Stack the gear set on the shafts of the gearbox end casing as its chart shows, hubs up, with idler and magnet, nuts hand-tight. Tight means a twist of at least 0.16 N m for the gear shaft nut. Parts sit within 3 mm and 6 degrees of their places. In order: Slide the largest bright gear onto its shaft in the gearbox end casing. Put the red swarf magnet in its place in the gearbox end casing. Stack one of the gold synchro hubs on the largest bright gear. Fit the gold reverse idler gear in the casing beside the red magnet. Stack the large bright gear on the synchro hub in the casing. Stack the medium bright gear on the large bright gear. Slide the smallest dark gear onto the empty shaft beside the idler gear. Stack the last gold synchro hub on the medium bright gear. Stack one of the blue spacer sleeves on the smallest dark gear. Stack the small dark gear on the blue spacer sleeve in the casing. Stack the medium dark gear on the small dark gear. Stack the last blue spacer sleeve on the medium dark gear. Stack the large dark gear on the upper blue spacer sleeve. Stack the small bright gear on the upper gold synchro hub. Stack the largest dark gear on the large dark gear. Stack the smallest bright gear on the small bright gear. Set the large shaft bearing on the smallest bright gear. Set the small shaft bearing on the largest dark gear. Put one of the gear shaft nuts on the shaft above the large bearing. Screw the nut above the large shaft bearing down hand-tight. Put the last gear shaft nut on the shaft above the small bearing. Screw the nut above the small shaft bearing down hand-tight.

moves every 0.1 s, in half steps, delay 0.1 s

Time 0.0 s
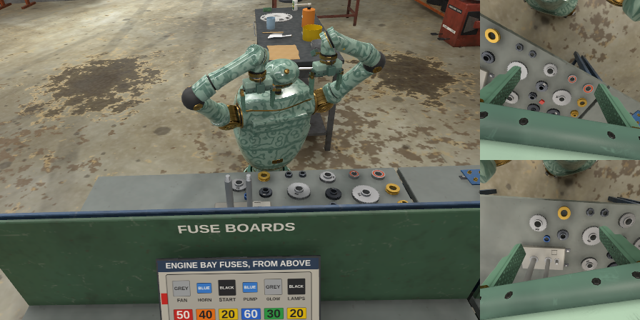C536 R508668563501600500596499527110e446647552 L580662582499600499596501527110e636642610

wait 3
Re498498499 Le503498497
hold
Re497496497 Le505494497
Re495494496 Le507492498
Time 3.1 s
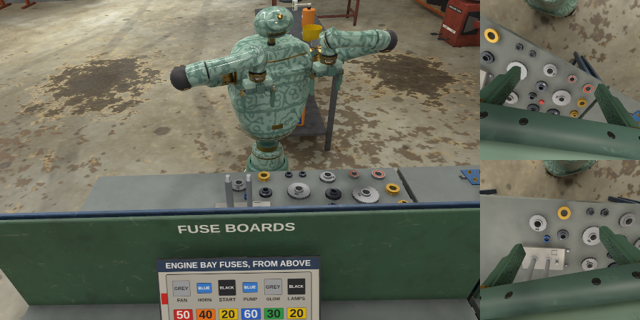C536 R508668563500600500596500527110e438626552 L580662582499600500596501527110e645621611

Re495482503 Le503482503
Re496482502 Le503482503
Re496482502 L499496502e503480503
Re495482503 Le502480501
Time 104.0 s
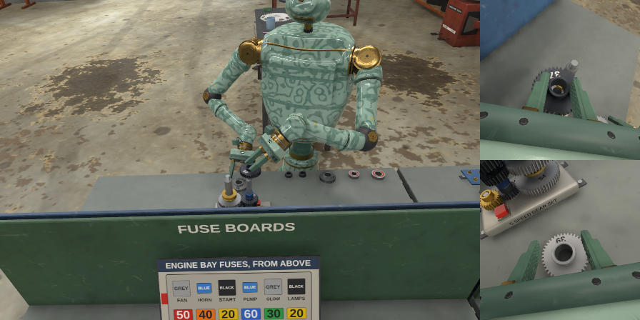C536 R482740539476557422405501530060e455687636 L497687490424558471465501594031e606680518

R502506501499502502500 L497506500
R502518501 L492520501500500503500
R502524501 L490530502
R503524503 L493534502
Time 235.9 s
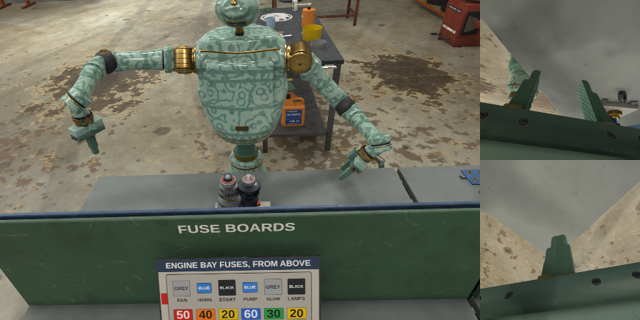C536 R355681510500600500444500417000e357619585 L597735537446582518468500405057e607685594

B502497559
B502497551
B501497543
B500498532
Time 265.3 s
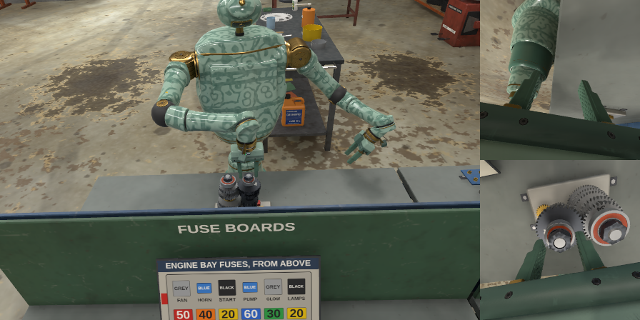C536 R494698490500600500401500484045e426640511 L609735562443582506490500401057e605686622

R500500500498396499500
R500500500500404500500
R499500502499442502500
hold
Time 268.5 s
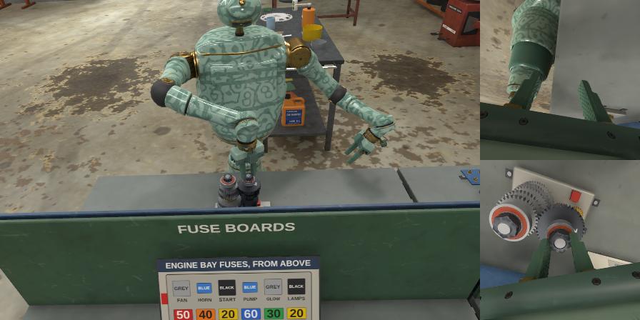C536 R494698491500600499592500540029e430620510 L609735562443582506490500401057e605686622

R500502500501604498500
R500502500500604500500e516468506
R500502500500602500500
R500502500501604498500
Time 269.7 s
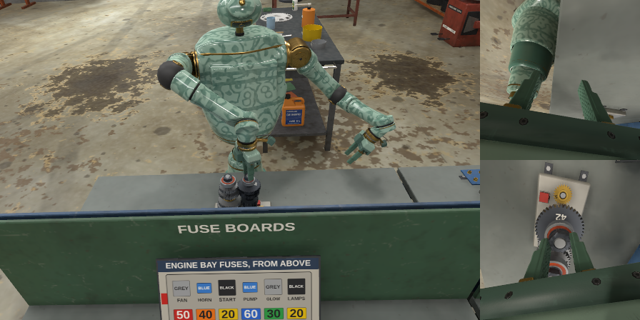C536 R495698491500600500539500408029e437606513 L609735562443582506490500401057e605686622

hold
hold
hold
R500498500500492500500
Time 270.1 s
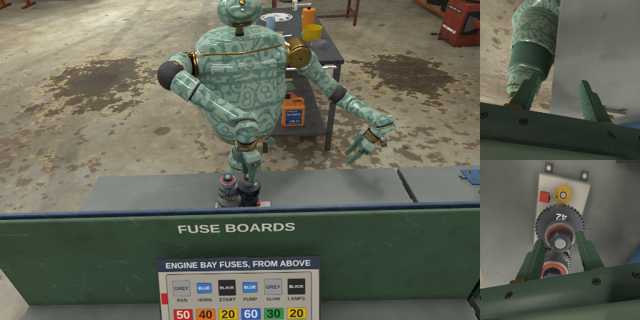C536 R495698491500600500540500408045e437607513 L609735562443582506490500401057e605686622

R500498500500456500500
R500498500500416500500
R500500500500398500500e485526493
R500500500500396500500
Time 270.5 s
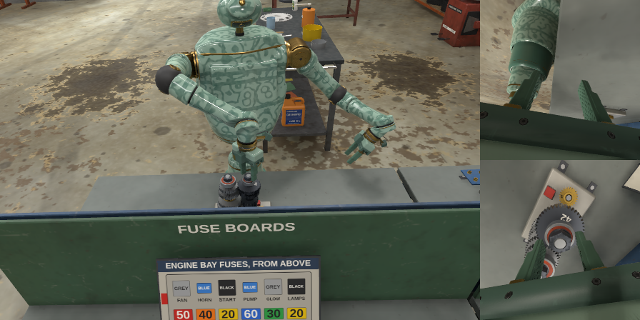C536 R495698491500600500575500434045e435610512 L609735562443582506490500401057e605686622

R502498501500396500500
R499500502500396500500
R497500500500396500500
R499500502500396500500
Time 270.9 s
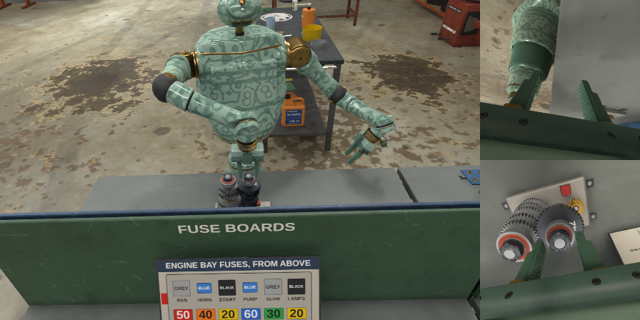C536 R495698491500600500600500508045e432616511 L609735562443582506490500401057e605685622

R500500500500396500500
R502500501500396500500
R500498500498398499500
R500498500498396499500
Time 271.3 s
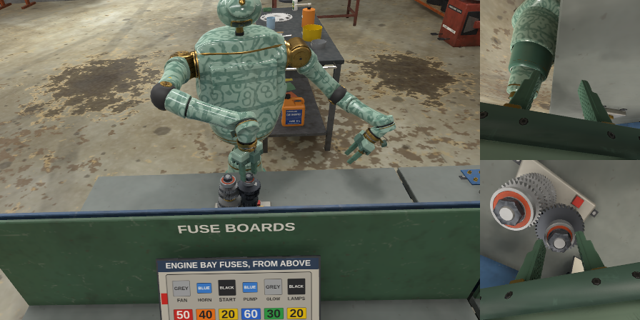C536 R495698491500600500555500583045e428625510 L609735562443582506490500401057e605685622

R499500502500396500500
R499500502499398502500
R500500500499398502500
R500500500500396500500e497518500
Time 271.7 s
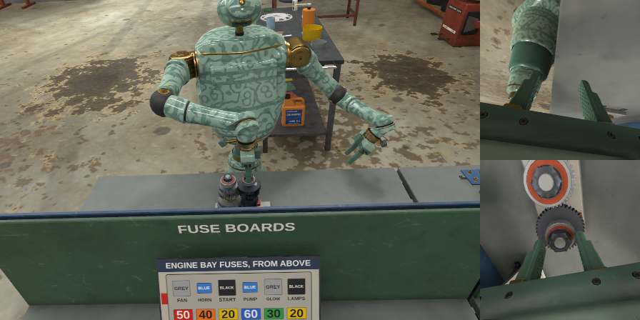C536 R494698491500600500488500599045e427629510 L609735562443582506490500401057e605685622

R500500500500396500500
R500498500498396499500
R499500502498396499500
R499500502500394500500
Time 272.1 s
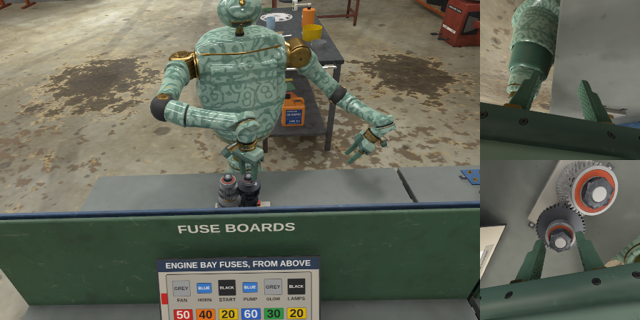C536 R494698490500600500420500560045e427634510 L609735562443582506490500401057e605686622

R500500500500396500500
R500500500498396499500
R500500500498396499500
R499500502498396499500
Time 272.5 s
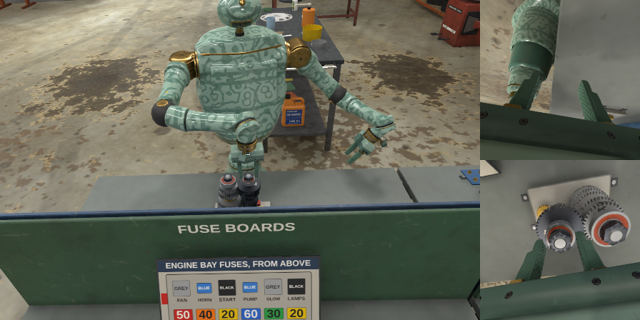C536 R494698490500600500401500483045e426640511 L609735562443582506490500401057e605686622

R499498502498396499500
R500498500497402500500
R502500501499442502500
R500500500500480500500
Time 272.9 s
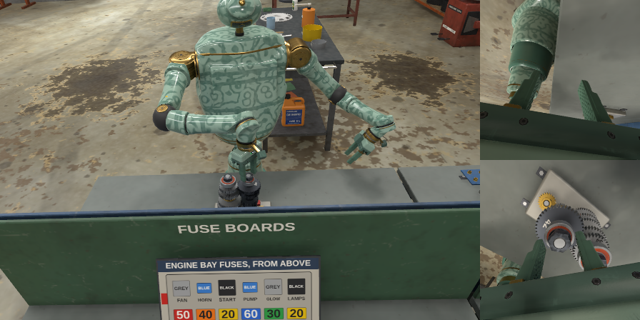C536 R494698490500600500438500422045e426645512 L609735562443582506490500401057e605686622

hold
R499500502
R499500502500502500460
R499498502500502500460
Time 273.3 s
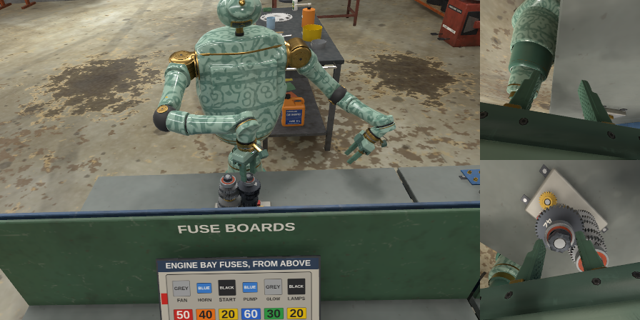C536 R494698490500600500441500420045e426645512 L609735562443582506490500401057e605686622

R500498500500500500469
hold
R500498500500508500500
R500498500500546500500
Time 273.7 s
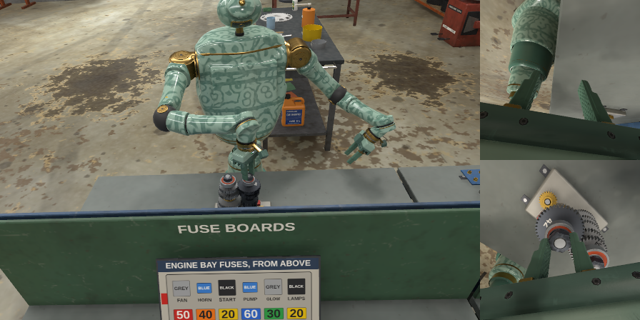C536 R494698490500600500440500420029e426645512 L609735562443582506490500401057e605686622

R500498500500584500500
R500500500502600501500
R500500500502604501500
R500500500502604501500
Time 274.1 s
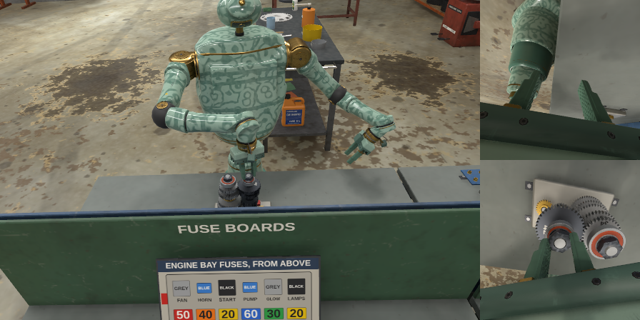C536 R494698490500600500404500471029e426642511 L609735562443582506490500401057e605686622

R500500500500606500500
R500500500500604500500
R500500500501604498500
R500500500501606498500
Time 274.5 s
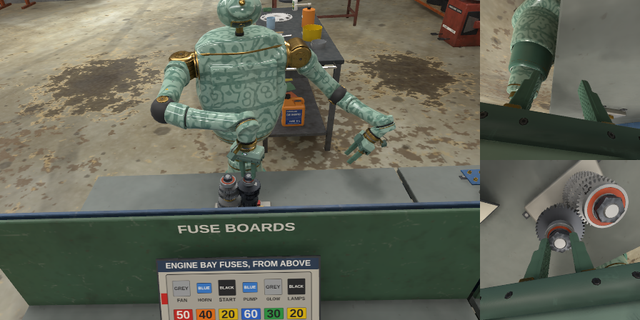C536 R494698490500600499413500549029e427636511 L609735562443582506490500401057e605686622

R500500500503606500500
R500500500500604500500
R500500500500606500500
R500500500500604500500
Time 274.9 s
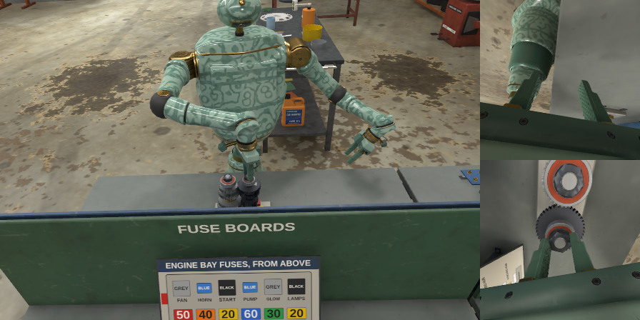C536 R494698491500600500486500599029e427629510 L609735562443582506490500401057e605686622

R500500500500602500500
R500500500501604498500
R500500500501604498500
R500500500501604498500
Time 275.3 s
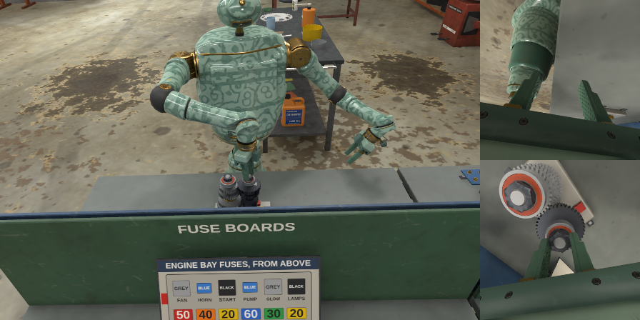C536 R494698491500600499553500585029e428625510 L609735562443582506490500401057e605686622

R502500501501604498500
R500500500501602498500
R500500500501604498500
R500502500501606498500e513466506
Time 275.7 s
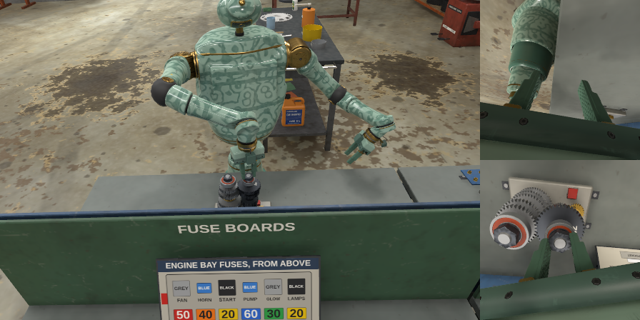C536 R495698491500600499598500522029e430619511 L609735562443582506490500401057e605686622

R500502500501606498500
R499502502500604500500
R499502502500604500500
R499502502500604500500
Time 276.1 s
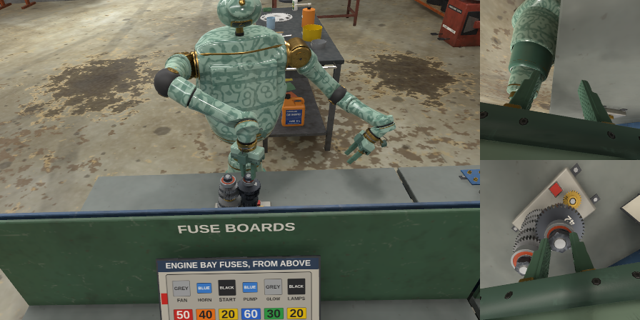C536 R495698491500600500583500444029e434612512 L609735562443582506490500401057e605686622

R499502502500596500500
R499502502500560500500
hold
hold
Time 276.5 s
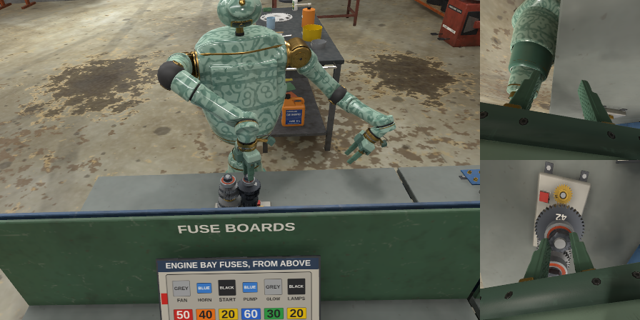C536 R495698491500600500539500408029e438607513 L609735562443582506490500401057e605686622

hold
R499502502500500500516
hold
hold
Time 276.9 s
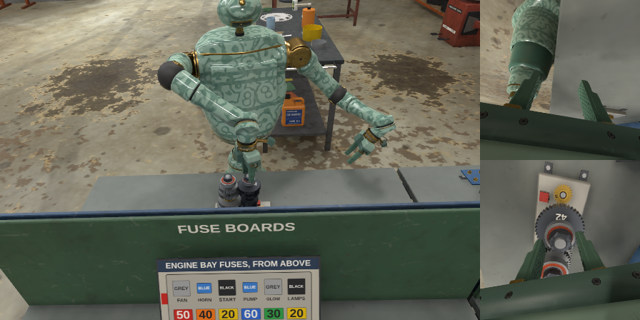C536 R495699491500600500539500408045e438607513 L609735562443582506490500401057e605686622

hold
R500498500500474500500
R500498500500432500500
R500500500500406500500
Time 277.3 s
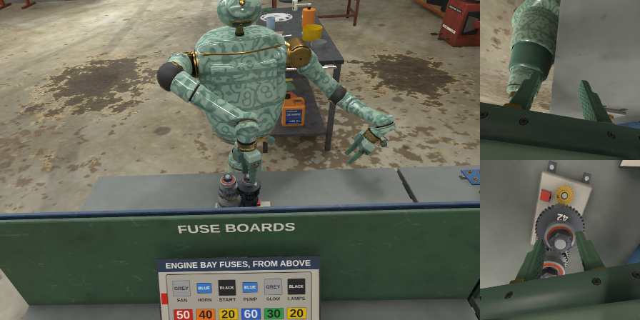C536 R495698491500600500553500415045e437607513 L609735562443582506490500401057e605686622

R500500500500396500500
R500498500500394500500
R499498502500396500500
R499500502500396500500
